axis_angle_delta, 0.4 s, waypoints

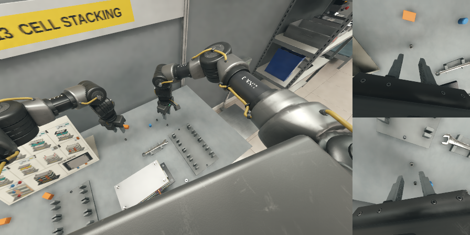R 584 -140 971, 0 0 -100, -68 73 0, 37. L 575 147 971, 0 0 -100, -43 -90 0, 37. Base. Camera 117 -25 1602, 55 -21 -81, -35 -94 0

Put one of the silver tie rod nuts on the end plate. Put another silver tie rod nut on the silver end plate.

right position: 0.0 0.2 -6.6; rotation: 0.32 0.94 -0.08 0.1
left position: -0.1 0.2 -6.6; rotation: 0.03 0.09 -1.00 1.0
base: 0.0 0.0 0.0
